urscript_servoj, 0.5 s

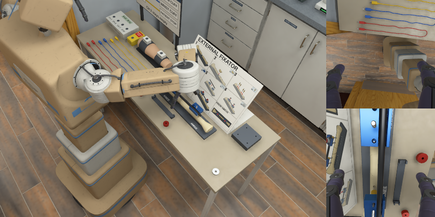R joints 101 47 -119 97 -69 5 -33, 392 -365 106, 0 0 -100, -99 15 0, 126, tips 0 -74 147, 0 73 147. L joints 146 41 -118 127 -75 38 -100, 299 281 326, 0 0 -100, 0 -100 0, 126, tips 0 75 146, 0 -74 147. Torso joints 590. Base. Camera -283 -868 1215, 42 40 -82, 69 -73 0
servoj([1.7693, 0.8238, -2.0697, 1.6920, -1.1997, 0.0866, -0.5692]) # right
rq_move(0) # right
set_thumb([0.000, -0.074, 0.147]) # right
set_index([0.000, 0.073, 0.147]) # right
servoj([2.5456, 0.7190, -2.0634, 2.2097, -1.3123, 0.6719, -1.7427]) # left
rq_move(0) # left
set_thumb([0.000, 0.075, 0.146]) # left
set_index([0.000, -0.074, 0.147]) # left
set_torso([0.590])
set_base([0.000, 0.000, 0.0000])

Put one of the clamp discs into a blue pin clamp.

servoj([1.8249, 0.8692, -2.0609, 1.7281, -1.2492, 0.1106, -0.5833]) # right
set_thumb([0.000, -0.075, 0.146]) # right
set_index([0.000, 0.074, 0.147]) # right
servoj([2.5461, 0.7191, -2.0628, 2.2109, -1.3121, 0.6722, -1.7415]) # left
set_base([0.000, 0.000, 0.0001])
